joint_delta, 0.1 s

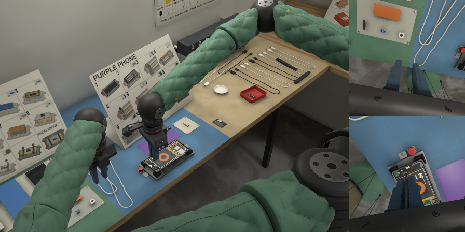R joints 94 3 -110 96 -88 70 9, 649 234 77, 0 0 -100, 99 -14 0, 9. L joints 88 76 -97 119 85 -82 48, 630 450 140, 0 0 -100, 7 -100 0, 20. Torso joints 736. Base. Camera -92 758 994, 59 -49 -64, -64 -77 0

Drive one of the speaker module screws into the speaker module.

R505499494503502490782492 L501500500500501499500500 B500500500
